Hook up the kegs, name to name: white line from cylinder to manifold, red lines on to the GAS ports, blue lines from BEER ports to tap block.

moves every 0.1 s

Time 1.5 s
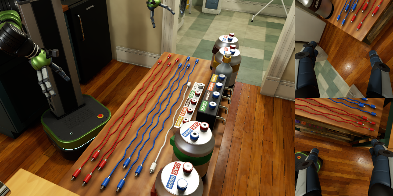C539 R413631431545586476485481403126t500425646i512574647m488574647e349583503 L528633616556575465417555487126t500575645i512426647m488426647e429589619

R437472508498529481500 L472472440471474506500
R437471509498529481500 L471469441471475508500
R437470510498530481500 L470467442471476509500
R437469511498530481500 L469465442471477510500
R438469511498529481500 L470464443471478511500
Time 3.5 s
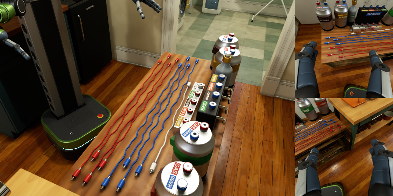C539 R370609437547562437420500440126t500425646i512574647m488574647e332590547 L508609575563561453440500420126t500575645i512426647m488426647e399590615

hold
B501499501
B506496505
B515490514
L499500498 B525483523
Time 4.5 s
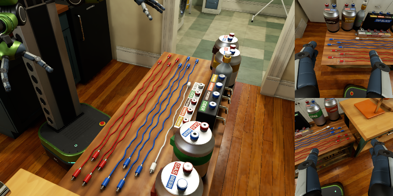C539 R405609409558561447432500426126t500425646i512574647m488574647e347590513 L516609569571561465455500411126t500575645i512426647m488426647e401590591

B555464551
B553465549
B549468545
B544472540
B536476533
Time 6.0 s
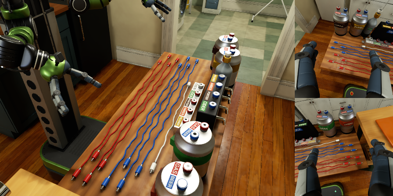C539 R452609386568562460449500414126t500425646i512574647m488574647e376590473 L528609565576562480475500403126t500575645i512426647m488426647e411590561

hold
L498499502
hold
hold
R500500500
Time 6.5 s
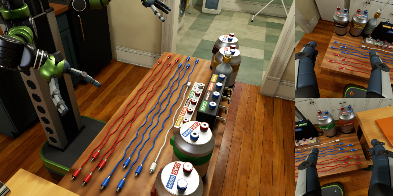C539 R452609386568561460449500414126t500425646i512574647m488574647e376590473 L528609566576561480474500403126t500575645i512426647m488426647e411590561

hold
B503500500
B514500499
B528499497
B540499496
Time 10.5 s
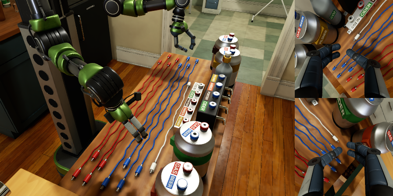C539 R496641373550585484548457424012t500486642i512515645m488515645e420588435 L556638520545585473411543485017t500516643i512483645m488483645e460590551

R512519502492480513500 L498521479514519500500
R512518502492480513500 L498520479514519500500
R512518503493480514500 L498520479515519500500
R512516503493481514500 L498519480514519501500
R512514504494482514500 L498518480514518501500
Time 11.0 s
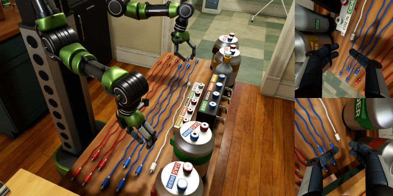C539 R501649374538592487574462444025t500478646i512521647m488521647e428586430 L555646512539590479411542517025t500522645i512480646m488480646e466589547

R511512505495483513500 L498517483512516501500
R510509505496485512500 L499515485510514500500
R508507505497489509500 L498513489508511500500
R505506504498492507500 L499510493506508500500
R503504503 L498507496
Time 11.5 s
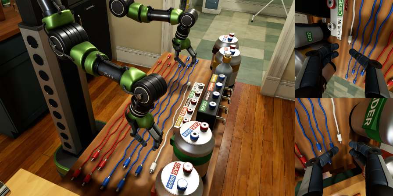C539 R504653375527596489587471460025t500478646i512521647m488521647e436583427 L555652507535592484415538536025t500522645i512480646m488480646e471588543

hold
R500500501500499501500
hold
hold
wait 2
R499500501
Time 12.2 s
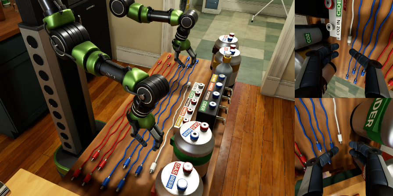C539 R505653376525596489588472461025t500478646i512521647m488521647e438582427 L555653506535592485415538537025t500522645i512480646m488480646e471588543

R499504501e501504500 L499504500e503504499
R499512501e501513500 L499512500e503512499
R499522501e501521499 L499522501e503521499
R499530501e502526499 L500530501e503526499
R499533500e502527499 L500533501e503528499
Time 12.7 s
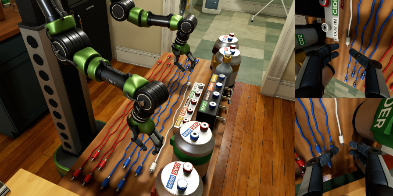C539 R505661376525596489588472461025t500478646i512521647m488521647e438587427 L555660506535593485415538537025t500522645i512480646m488480646e471593543

R499532500e502528499 L500532501e502528499
R499529500e501528499 L499529500e502528499
R499523501e501528500 L499523500e501528499
R499515501e500522500 L499515500e501522499
L499507501
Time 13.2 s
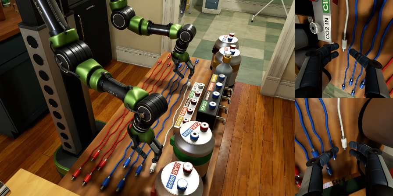C539 R505671376525596489588472461025t500478646i512521647m488521647e438598427 L555670506535592485415538537025t500522645i512480646m488480646e471604543

hold
hold
hold
R503504499501499503500 L506507504502498505500
R506508497502498506500 L512513506504497509500
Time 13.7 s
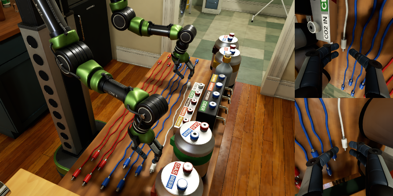C539 R505671375524596489588474461025t500478646i512521647m488521647e438599426 L556671507533593486414536537025t500522645i512480646m488480646e472605543

R509512496503497508500 L517517507505496512500
R509514496503497509500 L516519507505496512500
R507514497503498508500 L513516506504496510500
R505513499502498506500 L508512504503497507500
R502511500 L506507502
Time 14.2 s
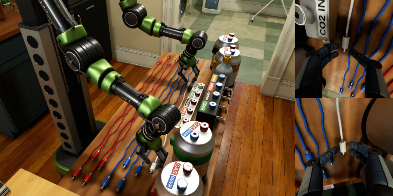C539 R508677374514599494592485463025t500478646i512521647m488521647e449592420 L561678509520598493409522534025t500522645i512480646m488480646e486600538

R500508500501499502500 L506504500
R499506500 L508502498500500501500
R500505500 L509501497
R499505501 L509501497
R500504501 L507502498
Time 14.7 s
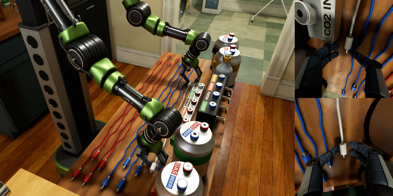C539 R508680374513599495592486464025t500478646i512521647m488521647e452589417 L565679508519598493408520534025t500522645i512480646m488480646e492597536

R499504501 L503505499
R499504501 L501507500
L499506500
hold
hold
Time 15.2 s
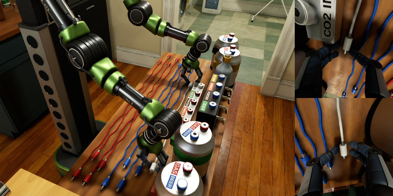C539 R508681374513599495592486464025t500479645i512521647m488521647e453588417 L565681508519598493408520534025t500522645i512480646m488480646e494596535

L499502500
Lt500501501
Rt500498500
R499502500t500503500i500496500m500496500
R499506500t500504500i500495500m500495500 L497502501
R499510500i500495500m500495500 L494502502t500502501
Rt500504501i500495500m500495500 L492501503
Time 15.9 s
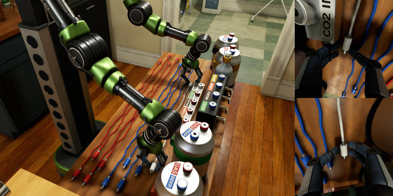C539 R508682374512599495592487464018t500482645i512517647m488517647e454587416 L565681508519598493408520534024t500520645i512480646m488480646e494596535

R500510500t500503501i500495500m500495500 L490501504
Ri500495500m500495500 L490501503t500504501
Rt500503499i500495498m500495498 L491501503
Rt500515494i500487494m500487494 L490502502t500504501
Rt500526487i500478489m500479489 L491502502
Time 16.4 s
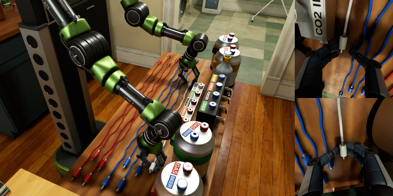C539 R508682374511599495592488464013t500483644i512513646m488513646e456586415 L561681509519598493408520534024t500521645i512480646m488480646e490598537

Rt500528485i500477488m500477488 L491502499
L492502496t500505501
Rt500526487 L493502493
L494501491t500506502
L495501490
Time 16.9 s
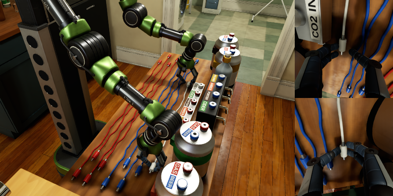C539 R508682374512599495592487464010t500485642i512513646m488513646e455586415 L559681508519598493408520534025t500521645i512479646m488480646e488599537

L496502489
L496502489
L496503489t500498501i500502501m500503501
L497508491t500495500i500503501m500504501
L498513494t500494500i500503501
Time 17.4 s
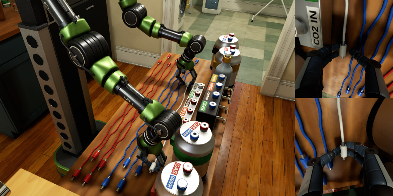C539 R508682374512599495592487464010t500485642i512513646m488513646e455586415 L557681505519598493408520534021t500520646i512482647m488481647e487599536

L499513497t500495500i500505500m500506500
Lt500497501i500500499m500506500
L500511499t500502501i500502499m500502499
Lt500491497i500511496m500511496
Lt500481490i500521492m500520491
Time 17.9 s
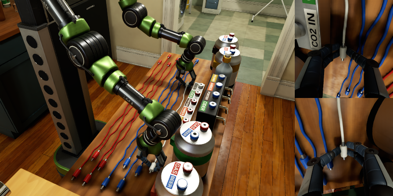C539 R508682374513599495592486464010t500485642i512513646m488513646e455586415 L557682505518598493408520534013t500514643i512483647m488484647e488599535

Lt500474485i500527488m500526487
Li500526488
L500508499t500476487
Lt500477488
hold
hold
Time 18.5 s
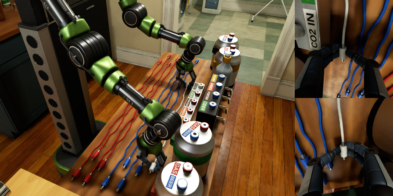C539 R508682374513599495592486464010t500485642i512513646m488513646e455586415 L557682504519598493408521534010t500511641i512484646m488484647e488599535

R500499502499501497500 L499498499499500498500
R499492505499501494500 L498488500497499497500
R497487514501503488500 L498475499493497494500
R495482525504505483500 L499462500488495492500t500478489i500524489m500523489
R495479542509509476500 L501450501482492491500t500483493i500519492m500519492
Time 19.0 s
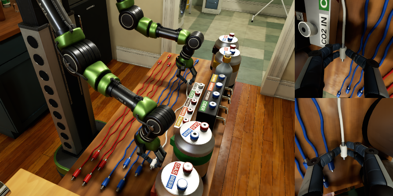C539 R509679378524597496588476460010t500485642i512513646m488513646e445595422 L558675503525596486409529529010t500512642i512484646m488485647e481602539

R500478557513511470500 L506443500476489491500t500481491i500521491m500520491
R512478569516513468500 L512440498472487491500t500478489i500523490m500522490
R523477574518514468500 L517441495470486492500t500475485i500525488m500524488
R531477577519514469500 L521443494469485493500t500475486
R535477577520514470500 L522445493469485494500
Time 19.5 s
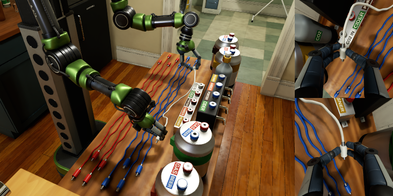C539 R516670405561579506565455439010t500485642i512513646m488513646e424605438 L563652501540581458410544498010t500512642i512484646m488485647e473605546

R537478578521513471500 L522446493469486494500
R538478577522513471500 L521447493469486494500
R539478577522513471500 L521448493469486494500
R540478576522513472500 L522449492469486495500
R541479576522513473500 L523451492470486495500
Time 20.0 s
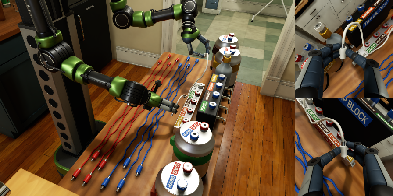C539 R533661435587548511535456417010t500485642i512513646m488513646e413608447 L573631498556556439417542463010t500512642i512484646m488485647e472606549

R541479575522513474500 L523451492470487495500
R542478574522513475500 L523452491470487495500
R541477573521513476500 L523453491470487495500
R540477570520513479500 L523455490471487495500
R539479566518513482500 L522458490473487496500
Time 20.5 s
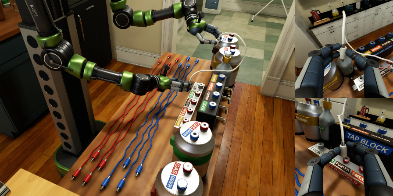C539 R550652463599515503507475404010t500485642i512513646m488513646e414608450 L583612494570527434428526435010t500512642i512484646m488485647e471606550

R537480560516512485500 L521462490475489496500
R535481555514511488500 L520465490477490497500
R533481550512510491500 L520468490479491497500
R532482544510509494500t500524488i500479490m500479490 L520472490481492498500
R531485535507507496500t500518493i500483493m500484493 L519478489485493498500t500478488i500523490m500522490
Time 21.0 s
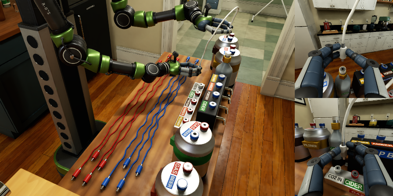C539 R564644483599501490490492401011t500485642i512513646m488513646e428605455 L592599490579506439438507422010t500512642i512484646m488485647e473606549

R528489525505505497500i500484493 L518485488489495498500i500522491m500521491
R519493514503503498500 L513491490t500483492i500518493m500517493
hold
R503498502
hold
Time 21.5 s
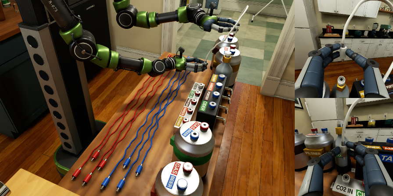C539 R571642488599500486486496401011t500485643i512513646m488513646e438602459 L596596487581500441441502419011t500512642i512484647m488485647e476605548

L498498499
hold
hold
hold
R499500499
L498498498
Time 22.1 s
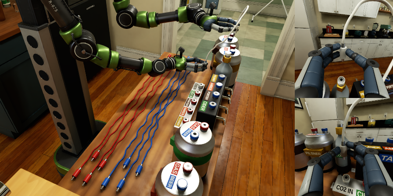C539 R571642488599500486486496401011t500485643i512513646m488513646e438602459 L596596487581500441441502419011t500512642i512484647m488485647e476605548

R499499499
hold
hold
R499499499
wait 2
R499501500 L499502500
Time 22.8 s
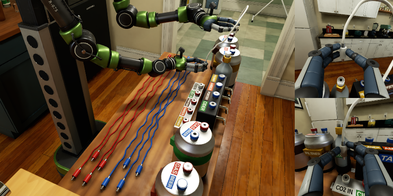C539 R571642487599500486486496401011t500485643i512513646m488513646e438602459 L596596487581500441441502419011t500512642i512484647m488485647e476605548

R498507500e501508500 L499508500e501508500
R499517500t500519491m500485494e501517500 L499517500e501517500
R499526500e502525500 L498526499e501525500
R499533500e505527501 L498532499e501529500
R499533499e504528501 L499533499e501529500
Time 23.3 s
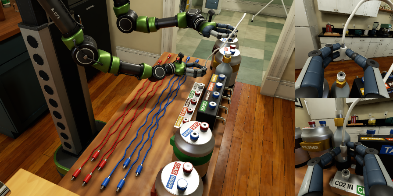C539 R571650487599500486486496401011t500485643i512514646m488513646e439608459 L596605487581500441441502419011t500512642i512484647m488485647e476611548

R499531499e503528500 L499531500e501529500
R499526499e500529500 L498526500e501529500
R499518500e497528499 L498519500e502526500
R498510500
hold
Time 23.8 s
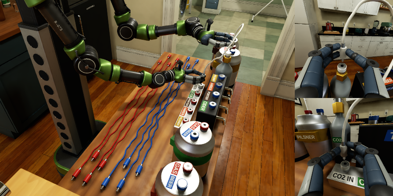C539 R571659487599500486486496401011t500485643i512514646m488513646e438619459 L596613487581500441441502419011t500512642i512484647m488485647e476622548

hold
hold
Lt500482491m500516494
hold
hold
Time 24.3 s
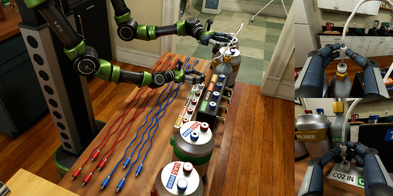C539 R571659487599500486486496401011t500485643i512514646m488513646e438620459 L596614487581500441441502419011t500512642i512484647m488484647e476622548

R498503499 L497503500501500499500
R496507498499500501500 L495507501502500499500
R496509498 L495510502
R497509498 L496510501501500499500
R498509499 L497510500
